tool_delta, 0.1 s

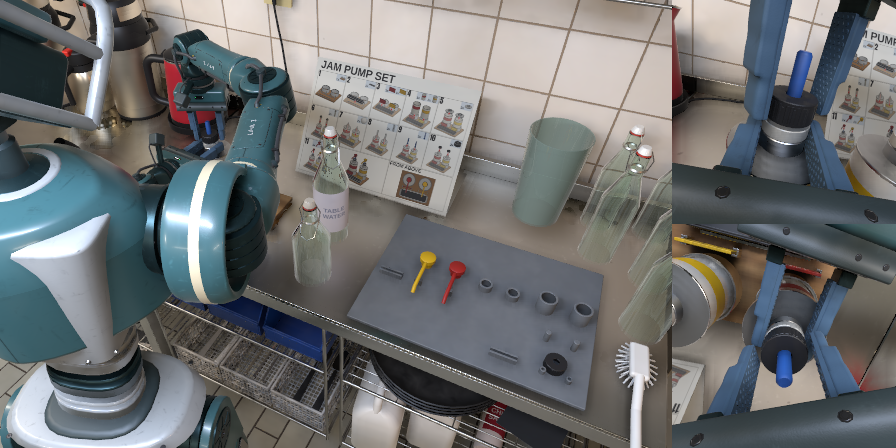R -298 642 1008, 0 100 0, -100 0 0, 47. L -299 672 1007, 51 1 86, 86 0 -51, 37. Base. Camera 819, 0 68 73, 100 0 0

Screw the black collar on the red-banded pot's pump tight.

R500500500500500466460 L500500500500500500463
